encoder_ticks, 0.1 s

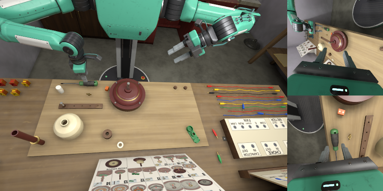R joints 78 59 -83 137 -97 92 -19, 394 -225 94, 0 1 -100, 99 11 0, 42. L joints 101 77 -84 131 129 -63 52, 408 203 288, 2 -71 -70, 0 70 -71, 56. Torso joints 575. Base. Camera 848 -26 694, -49 16 -86, 6 99 15
2940,2719,1100,3602,947,3090,1831,42,3199,2926,1095,3534,3516,1326,2638,56,575,0,0,2048

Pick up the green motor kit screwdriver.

2922,2777,1081,3599,921,3060,1824,42,3198,2926,1095,3534,3515,1326,2638,56,576,0,0,2048
